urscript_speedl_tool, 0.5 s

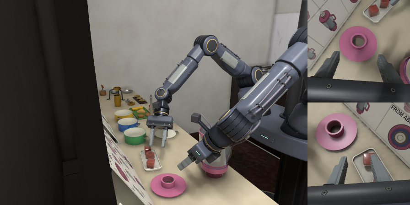R 2 467 864, -16 77 -62, -97 0 24, 42. L 104 425 663, -48 76 43, 67 0 74, 70. Base. Camera 572, -1 31 95, 100 3 0

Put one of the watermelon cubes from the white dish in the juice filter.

speedl(in_tool([-0.041, 0.040, 0.068, -0.05, 0.02, 0.08]), a=5) # right
rq_move(158) # right
speedl(in_tool([0.000, 0.000, 0.000, 0.00, 0.00, 0.00]), a=5) # left
rq_move(93) # left
set_base([0.000, 0.000, 0.000])
